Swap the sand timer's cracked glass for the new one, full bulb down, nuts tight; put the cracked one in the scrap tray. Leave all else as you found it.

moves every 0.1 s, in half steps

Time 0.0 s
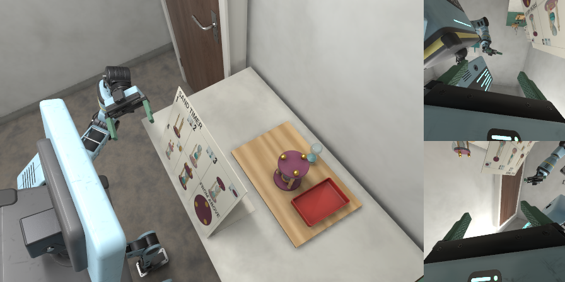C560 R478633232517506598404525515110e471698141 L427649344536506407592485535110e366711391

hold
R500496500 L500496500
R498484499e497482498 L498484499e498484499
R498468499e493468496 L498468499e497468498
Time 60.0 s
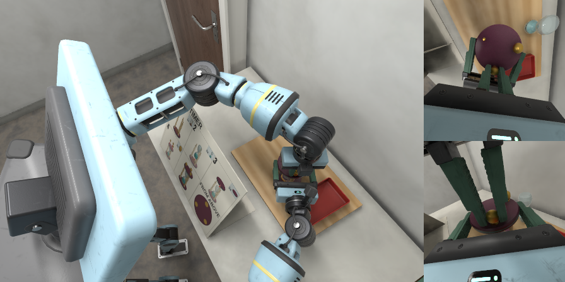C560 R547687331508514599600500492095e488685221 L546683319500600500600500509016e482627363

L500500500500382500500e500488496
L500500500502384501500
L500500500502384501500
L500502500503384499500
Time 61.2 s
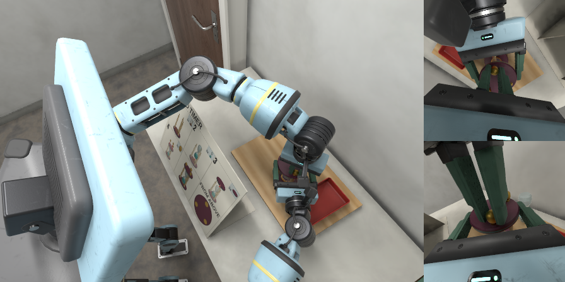C560 R547687330508514599600500491095e488684221 L546683319500600500407500537016e481620361

L498502499502382501500e497480489
L498502499502382501500
L498502499502382501500
L500502500500392500500
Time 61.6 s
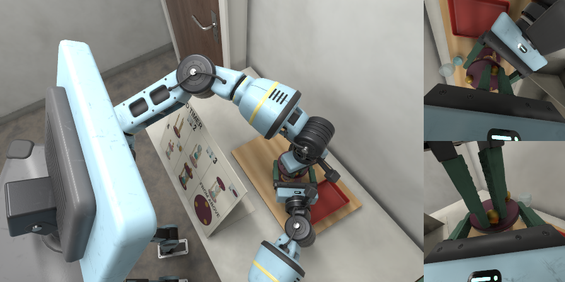C560 R547687330508514599600500491095e488685221 L546682319500600500413500451016e481616359

L500502500500432500500
hold
hold
hold
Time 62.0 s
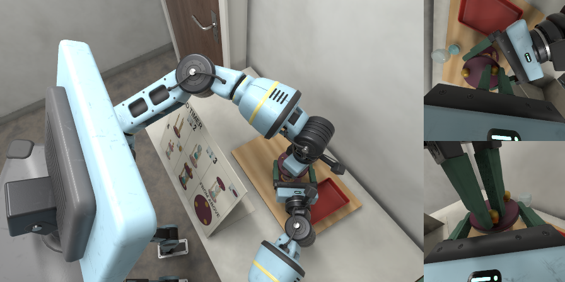C560 R547687330508514599600500491095e488685221 L546682319500600500424500435016e481615358

L500502500500550500510
L500502500499600502500
L500500500500616500500
L500498500498618499500
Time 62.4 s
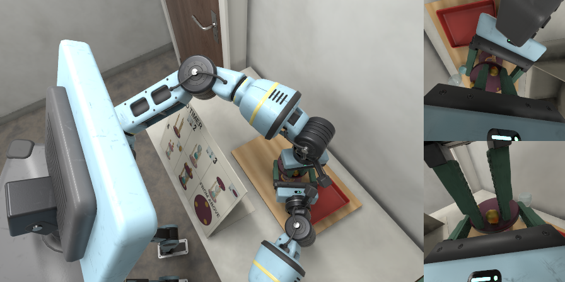C560 R547687331508514599600500491095e489685221 L546683319500600500400500500026e481618360

L500498500498618499500e502508505
L502500501500616500500
L500500500500616500500
L500502500499616502500
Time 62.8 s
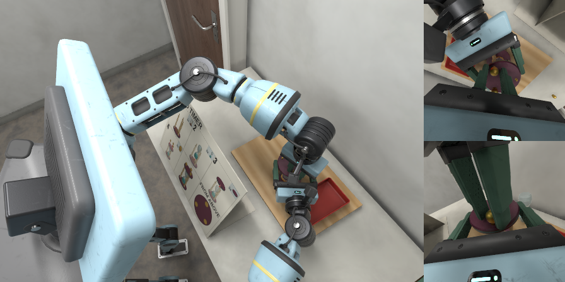C560 R547687331508514599600500491095e488685221 L546683319500600500437500578026e482620361

L500500500500616500500
L500500500498618499500
L500498500498618499500
L500500500500618500500
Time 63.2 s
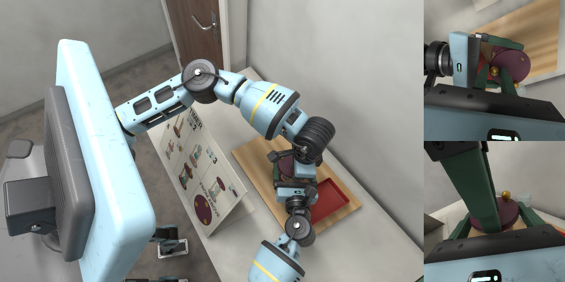C560 R547687331508514599600500491095e488685221 L546683319500600500520500598026e482624362

L500502500500618500500e502506501
L502502501500618500500
L500500500499616502500
L500500500499618502500
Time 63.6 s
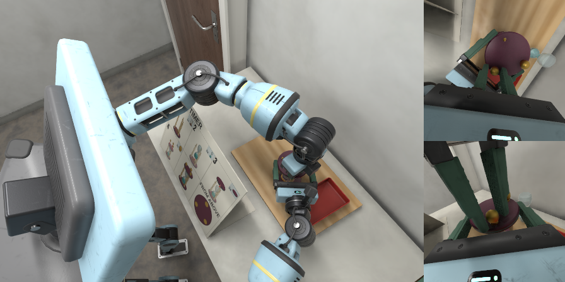C560 R547687331508514599600500491095e488685221 L546683319500600501589500546026e482626362

L500500500498618499500
L500500500498616499500
L500500500500616500500e499502502
L500500500500618500500
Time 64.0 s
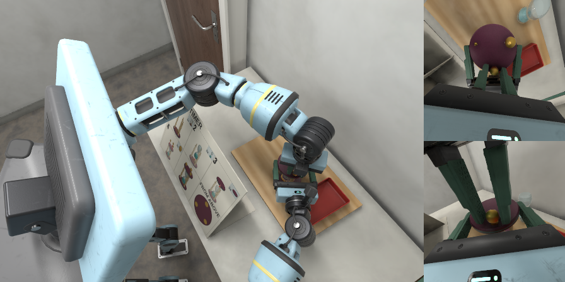C560 R547687331508514599600500491095e488685221 L546683319501600500591499459026e482628363

L500498500500616500500
L500500500499616502500
L500500500499618502500
L500502500500602500484
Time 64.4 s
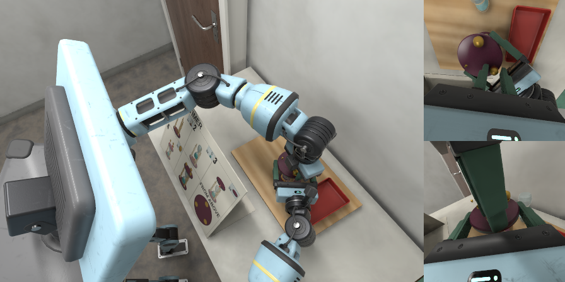C560 R547687331508514599600500491095e488685221 L546683319500600500527500404026e483630364

L500500500500518500500
L500500500500430500500e498490499
L500500500500390500500
L500500500502384501500
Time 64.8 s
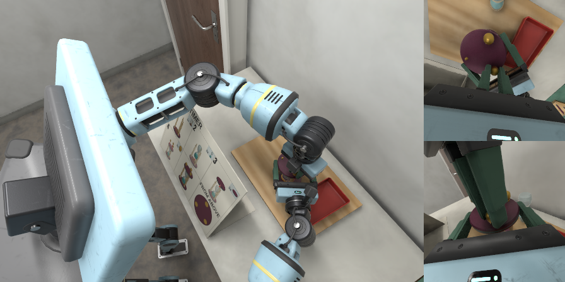C560 R547687331508514599600500491095e488685221 L546683319500600499569499428016e483629364

L500500500502382501500
L500500500503382499500
L500500500501382498500e499484497
L500500500501384498500
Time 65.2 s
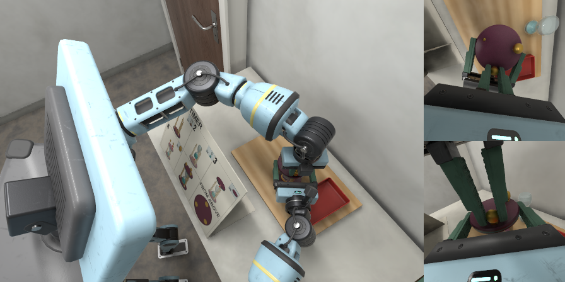C560 R547687331508514599600500492095e488685221 L546683319500600500600500509016e482627363

L500500500500384500500
L500500500500384500500
L500500500500382500500
L500500500503384499500
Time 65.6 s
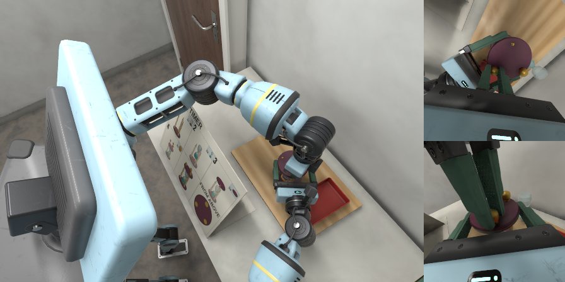C560 R547687331508514599600500492095e489685221 L546683319500600500556500583016e482625363

L500500500502384501500e499484493
L500500500500382500500
L500500500501384498500
L500500500502384501500
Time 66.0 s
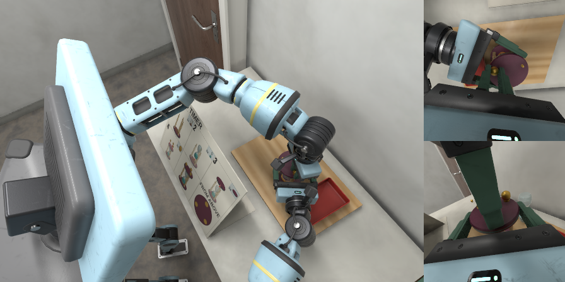C560 R547687330508514599600500492095e488685221 L546683319500600500471500596016e482622362

L498500499502382501500
L500500500502382501500
L500500500502382501500e495482493
L500500500502384501500
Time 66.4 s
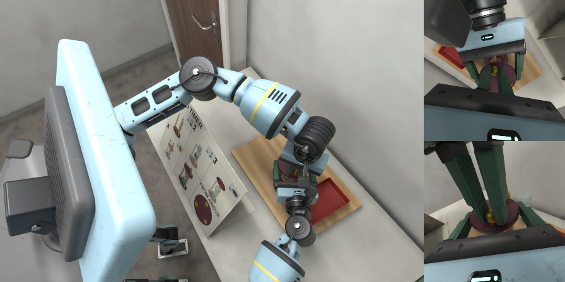C560 R547687331508514599600500492095e488685221 L546682319500600500407500536016e482620361

L498500499502382501500
L498500499500384500500
L498500499500384500500
L500500500502392501500
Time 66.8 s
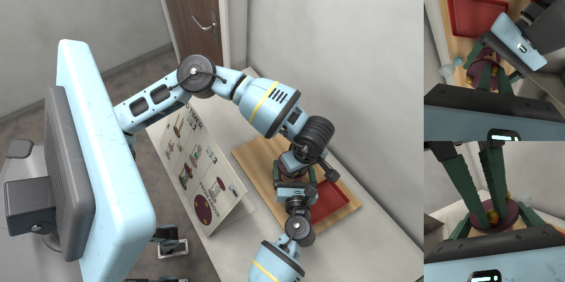C560 R547687330508514599600500491095e488685221 L546682319500600499413500451016e481617359

L500500500502432501500
L500500500500476500500
hold
hold
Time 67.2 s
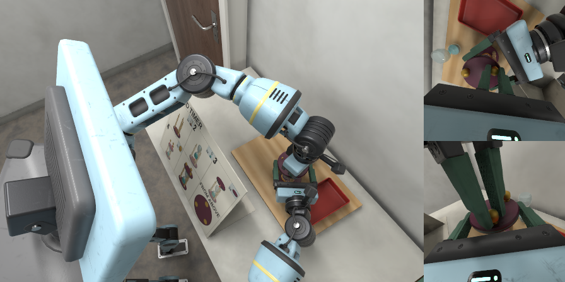C560 R547687331508514599600500491095e488685221 L546682319500600500424500435016e481616359

L500500500500550500510
L500500500500600500500e501506503
L500500500500616500500
L500500500500618500500
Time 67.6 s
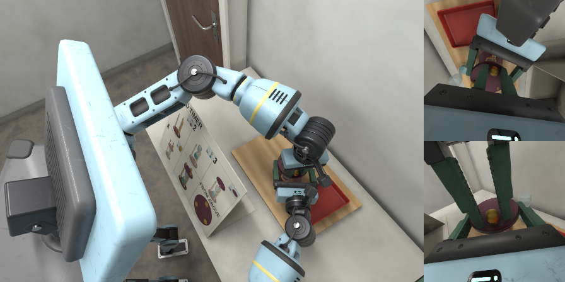C560 R547687331508514599600500491095e488685221 L546682319500600500401500488026e481617359

L500502500499616502500
L499500502497616501500
L500500500498618499500
L500500500500618500500
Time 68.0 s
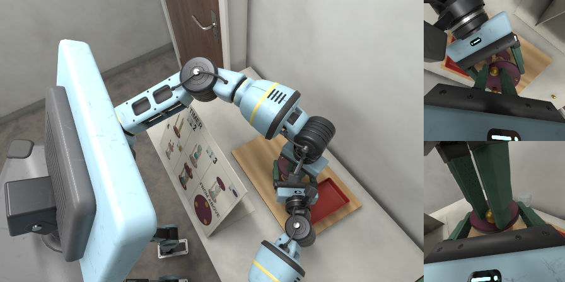C560 R547687331508514599600500491095e488685221 L546682319500600500437500578026e482621361

L500500500500618500500
L502500501498616499500e500506504
L500500500498618499500
L500500500500616500500
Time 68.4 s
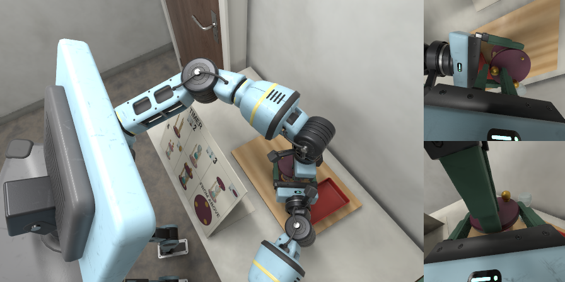C560 R547687331508514599600500491095e488685221 L546682319500600500521500598026e482623362

L500502500500616500500
L500500500500618500500
L499500502499616502500
L500500500499616502500
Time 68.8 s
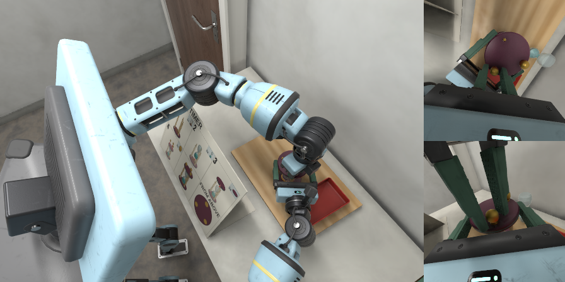C560 R547687331508514599600500491095e488685221 L546682319500600500589500545026e482626363

L501500498500616500500e499504502
L500500500500616500500
L500498500498618499500
L500500500497616501500
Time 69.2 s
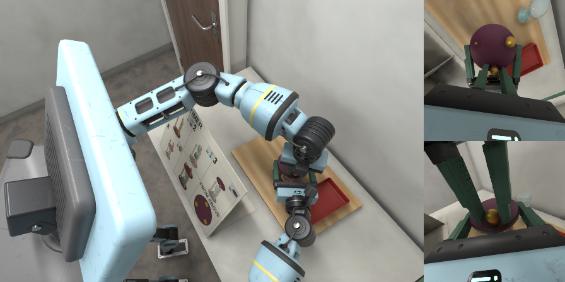C560 R547687331508514599600500491095e488685221 L546682319501600500592499460026e482628363

L500502500499616502500
L500500500500618500500e500500500
L500500500500618500500
L500498500500602500484
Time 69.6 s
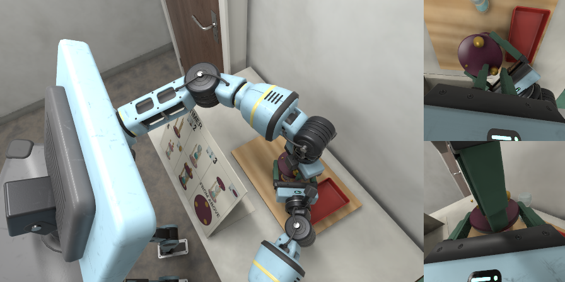C560 R547687331508514599600500491095e488685221 L546682319500600500527500404026e483629364

L500502500500518500500
L500500500500430500500
L500500500500390500500
L500500500500384500500
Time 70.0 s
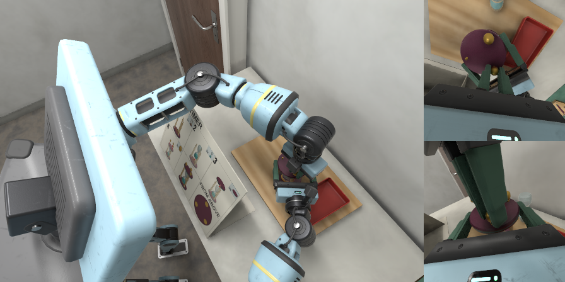C560 R547687331508514599600500491095e488685221 L546682319500600500569500428016e483629364

L500500500502382501500e497486496
L500500500502382501490
L500500500503382499500
L500500500501382498500
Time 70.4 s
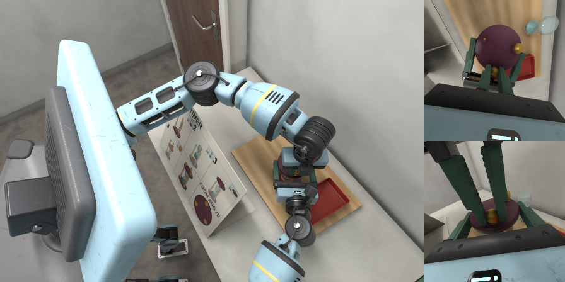C560 R547687331508514599600500492095e488685221 L546682319500600500600500509016e482627363

L500500500500384500500
L500500500500382500500
L500500500502382501500e498486495
L500500500502382501500
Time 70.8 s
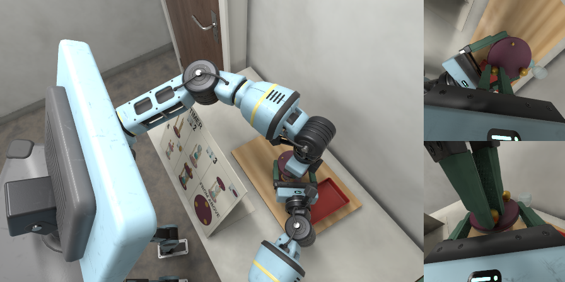C560 R547687331508514599600500492095e488685221 L546682319499600500555500583016e482625362

L500500500503382499500
L500500500501384498500
L500500500501384498500
L500500500502382501500e497486494
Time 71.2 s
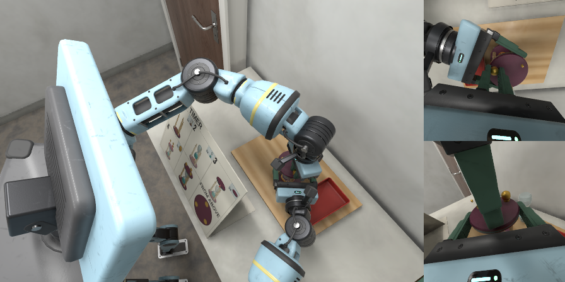C560 R547687331508514599600500492095e488685221 L546682319500600500470500595016e482623362

L500500500502382501500
L500500500502384501500
L500500500502384501500
L500500500502384501500e497484492
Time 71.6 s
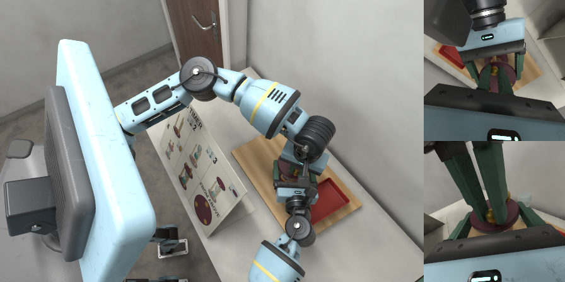C560 R547687331508514599600500492095e488685221 L546682319500600499407500536016e482620361

L498500499502384501500
L498500499502384501500
L500502500502382501500
L500502500500390500500e496480491
